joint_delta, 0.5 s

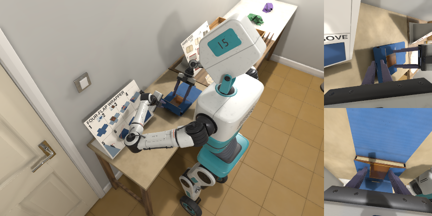R joints 61 54 -79 96 -74 61 -66, 441 -146 43, -6 59 -80, -99 -10 0, 80. L joints 62 38 -76 100 -94 56 -121, 460 10 77, 5 -61 -79, 7 -79 61, 20. Torso joints 380. Base. Camera -185 724 1207, 43 -47 -77, -74 -67 0

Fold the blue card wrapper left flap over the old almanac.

R498496496496495500499501 L426492512453532416400500 B500500500
